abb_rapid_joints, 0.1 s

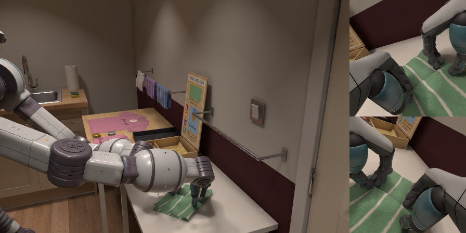R joints 96 27 -86 43 121 -57 -58, 916 -167 823, -11 11 -99, 49 87 4, 21, tips 22 36 154, 30 76 155, 6 78 155. L joints 63 0 -45 78 -10 -93 79, 827 -88 819, 12 -10 -99, -80 -60 -4, 0, tips 23 -53 148, 30 -71 152, 6 -73 151. Torso joints 476. Base. Camera 693 -1215 1543, 12 94 -31, 99 -13 -1
T_ROB_R: MoveAbsJ [95.7,26.5,-86.0,43.1,121.1,-56.6,-57.7], vmax, fine, tool0;
T_ROB_R: g_MoveTo 20.6;
T_ROB_R: Set_thumb [21.7,36.2,153.6];
T_ROB_R: Set_index [29.5,76.2,154.8];
T_ROB_R: Set_middle [5.9,78.2,154.8];
T_ROB_L: MoveAbsJ [63.4,-0.5,-44.9,78.5,-9.7,-92.6,79.1], vmax, fine, tool0;
T_ROB_L: g_MoveTo 0.0;
T_ROB_L: Set_thumb [23.4,-52.7,148.1];
T_ROB_L: Set_index [29.9,-71.1,151.6];
T_ROB_L: Set_middle [6.1,-73.5,151.0];
Set_torso [475.5];
Set_base [0.0,0.0,0.0];

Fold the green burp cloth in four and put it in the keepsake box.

T_ROB_R: MoveAbsJ [95.5,26.3,-85.8,42.5,121.2,-56.7,-58.1], vmax, fine, tool0;
T_ROB_R: g_MoveTo 10.8;
T_ROB_R: Set_thumb [21.6,41.6,153.6];
T_ROB_R: Set_index [29.5,70.2,154.8];
T_ROB_R: Set_middle [5.9,72.3,154.8];
T_ROB_L: MoveAbsJ [63.3,-0.5,-44.9,78.2,-9.8,-92.3,79.2], vmax, fine, tool0;
T_ROB_L: Set_thumb [24.3,-63.7,144.0];
T_ROB_L: Set_index [29.0,-60.6,148.6];
T_ROB_L: Set_middle [6.1,-69.6,151.1];
